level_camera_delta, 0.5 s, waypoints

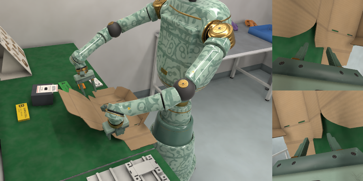R -213 823 1234, 33 92 -22, -86 19 -47, 58. L -36 821 885, 0 93 38, 88 -19 44, 58. Base. Camera 880, 4 54 84, 100 -7 0

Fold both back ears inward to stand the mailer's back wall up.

R520526500500500501455 L511526518500500500445 B500500500
